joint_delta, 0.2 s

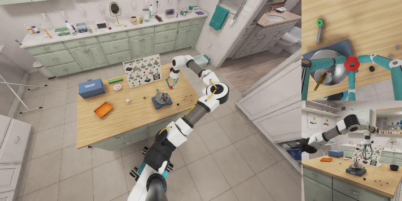R joints 42 129 -60 84 -59 81 -42, 213 -716 1059, 0 1 -100, -100 -5 0, 29, tips 0 -20 199, 18 11 200, -19 11 199. Torso joints 326. Base. Head -59 58. Camera 55 -70 1837, 27 -45 -85, -85 -52 0

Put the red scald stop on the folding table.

R511465425458492445519485t500510497i485491495m515492495 B500500500
